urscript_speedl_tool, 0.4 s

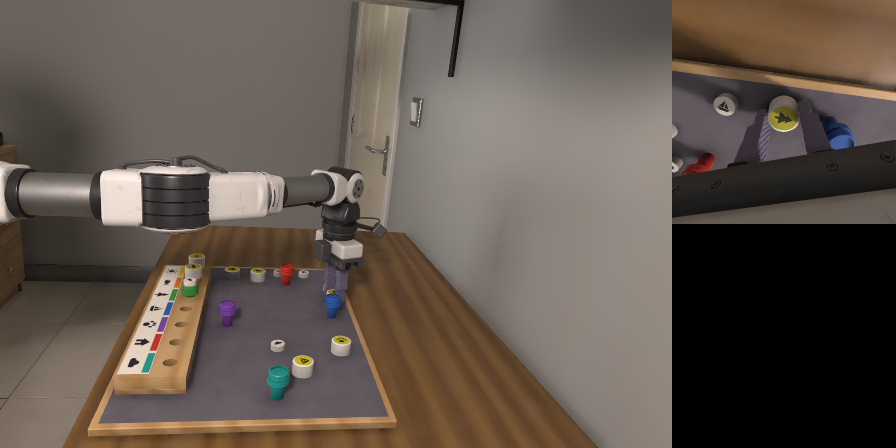R 33 422 951, 1 100 0, 49 0 -87, 32. Base. Camera 459, 2 28 96, 100 -9 0

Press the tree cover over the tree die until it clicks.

speedl(in_tool([-0.092, -0.023, -0.132, 0.00, 0.00, 0.00]), a=5)
rq_move(204)
set_base([0.000, 0.000, 0.000])
